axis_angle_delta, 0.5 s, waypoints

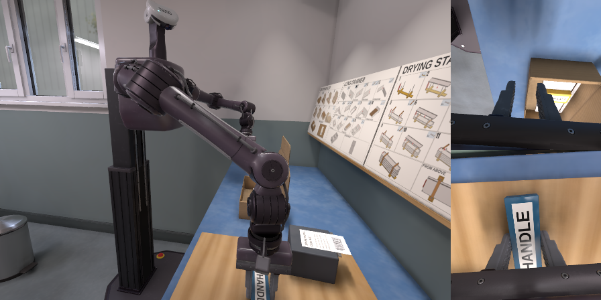R 518 -479 26, 0 0 -100, -100 -4 0, 40. L 417 208 150, 0 -42 -91, 100 0 0, 30. Base. Camera 497 -876 437, -16 96 -22, 98 17 3

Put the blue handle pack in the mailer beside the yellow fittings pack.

right position: -0.9 0.9 7.2; rotation: 0.87 -0.48 -0.08 0.4; gripper: 3.7
left position: 0.0 0.0 0.0; rotation: 0.02 -0.73 -0.68 0.2
base: 0.0 0.0 0.0
